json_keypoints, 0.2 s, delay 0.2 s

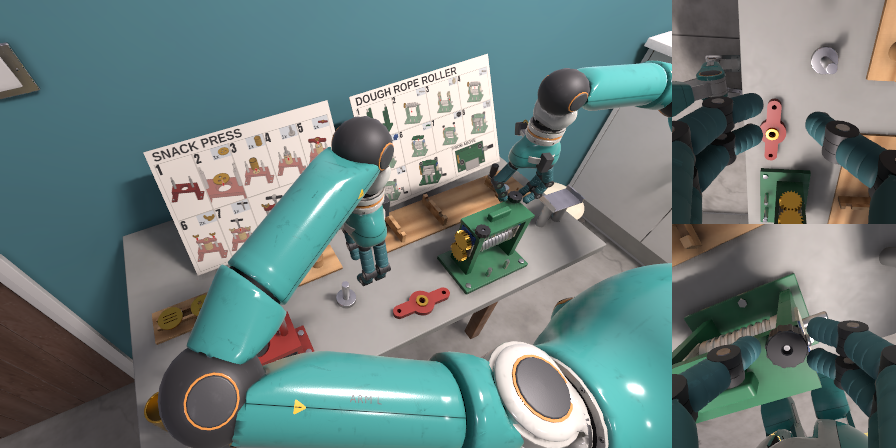R 412 -103 165, 1 1 -100, -32 -95 -1, 30, tips 0 -24 145, 12 23 147, -12 23 146. L 365 284 221, -1 0 -100, 100 0 -1, 28, tips 0 23 145, 12 -22 147, -12 -22 147. Base. Camera 54 446 726, 61 -24 -75, -41 -91 -5
{"right": {"points": [411.3, -104.1, 284.9, 420.2, -79.7, 165.1, 404.4, -127.2, 164.7], "thumb": [0.0, -24.1, 145.3], "index": [11.5, 23.1, 146.7], "middle": [-11.5, 23.0, 146.3]}, "left": {"points": [366.7, 283.4, 341.1, 388.9, 283.6, 220.8, 341.1, 283.6, 221.5], "thumb": [0.0, 23.1, 145.4], "index": [11.5, -21.6, 146.8], "middle": [-11.5, -21.9, 146.9]}, "base": [0.0, 0.0, 0.000]}

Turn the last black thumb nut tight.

{"right": {"points": [411.6, -104.5, 285.0, 419.5, -84.6, 165.2, 405.8, -123.1, 164.8], "thumb": [0.0, -19.1, 145.3], "index": [11.5, 18.1, 146.7], "middle": [-11.5, 19.0, 146.3]}, "left": {"points": [366.9, 283.2, 341.0, 389.3, 283.4, 220.7, 341.1, 283.4, 221.4], "thumb": [0.0, 23.7, 145.4], "middle": [-11.5, -22.5, 146.8]}, "base": [-0.2, -0.2, 0.000]}
